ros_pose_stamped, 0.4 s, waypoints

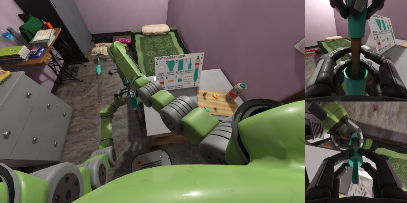R 642 50 1011, 0 0 -100, 99 16 0, 6, tips 19 -11 145, 18 11 145, -18 9 145, -18 -11 145. L 638 52 916, 70 -71 -4, -71 -70 0, 15, tips 18 15 146, 18 -17 145, -18 -17 145, -18 15 146. Base. Camera 101 -14 1599, 50 -12 -86, -23 -97 0
right_pose: {position: {x: 0.6419, y: 0.0500, z: 1.0112}, orientation: {x: 0.647, y: 0.762, z: -0.003, w: 0.000}}
right_gripper: {position: 0.0061}
right_thumb: {thumb_x: 0.0194, thumb_y: -0.0110, thumb_z: 0.1454}
right_index: {index_x: 0.0184, index_y: 0.0110, index_z: 0.1450}
right_middle: {middle_x: -0.0184, middle_y: 0.0095, middle_z: 0.1449}
right_ring: {ring_x: -0.0184, ring_y: -0.0110, ring_z: 0.1450}
left_pose: {position: {x: 0.6385, y: 0.0519, z: 0.9161}, orientation: {x: 0.666, y: -0.277, z: 0.639, w: 0.268}}
left_gripper: {position: 0.0153}
left_thumb: {thumb_x: 0.0184, thumb_y: 0.0147, thumb_z: 0.1455}
left_index: {index_x: 0.0184, index_y: -0.0165, index_z: 0.1449}
left_middle: {middle_x: -0.0184, middle_y: -0.0167, middle_z: 0.1449}
left_ring: {ring_x: -0.0184, ring_y: 0.0148, ring_z: 0.1460}
base: {forward: 0.0000, left: 0.0000, turn_left: 0.000}

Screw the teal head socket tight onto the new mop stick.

right_pose: {position: {x: 0.6418, y: 0.0493, z: 1.0108}, orientation: {x: 0.760, y: 0.649, z: -0.001, w: 0.003}}
right_gripper: {position: 0.0114}
right_thumb: {thumb_x: 0.0195, thumb_y: -0.0131, thumb_z: 0.1460}
right_index: {index_x: 0.0184, index_y: 0.0146, index_z: 0.1450}
right_middle: {middle_x: -0.0184, middle_y: 0.0130, middle_z: 0.1450}
right_ring: {ring_x: -0.0184, ring_y: -0.0143, ring_z: 0.1446}
left_pose: {position: {x: 0.6382, y: 0.0525, z: 0.9161}, orientation: {x: 0.666, y: -0.276, z: 0.639, w: 0.267}}
left_gripper: {position: 0.0007}
left_thumb: {thumb_x: 0.0194, thumb_y: -0.0172, thumb_z: 0.1265}
left_index: {index_x: 0.0174, index_y: 0.0304, index_z: 0.1080}
left_middle: {middle_x: -0.0194, middle_y: 0.0303, middle_z: 0.1100}
left_ring: {ring_x: -0.0194, ring_y: -0.0322, ring_z: 0.1110}
base: {forward: 0.0000, left: 0.0001, turn_left: 0.000}
